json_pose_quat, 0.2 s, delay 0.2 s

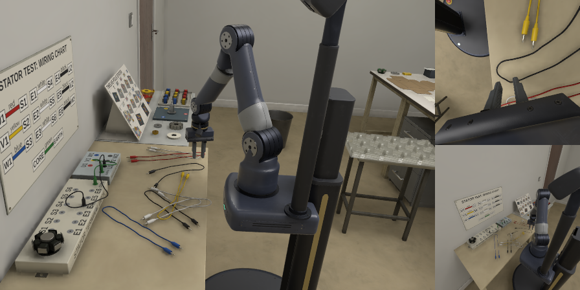R 278 -268 50, 0 1 -100, 96 27 0, 26. Base. Camera 274 1225 794, -4 -91 -42, -100 2 7
{"arm": {"position": [0.278, -0.268, 0.050], "rotation": [0.003, -0.604, -0.797, -0.002], "gripper": 0.026}, "base": [0.000, 0.000, 0.000]}

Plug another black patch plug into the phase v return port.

{"arm": {"position": [0.294, -0.263, 0.061], "rotation": [0.005, -0.687, -0.726, -0.021]}}
